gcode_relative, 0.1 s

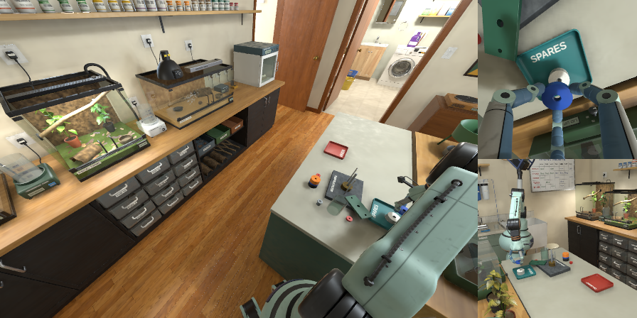R 73 -630 95, 1 2 -100, -46 -89 -2, 44, tips 0 -31 146, 26 15 146, -26 15 146. Base. Camera 47 176 739, 66 -29 -69, -41 -91 0

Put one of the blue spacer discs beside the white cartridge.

G91 G1 X-4.1 Y-1.5 Z-1.9 A-0.2 B0.0 C0.6 S29.5
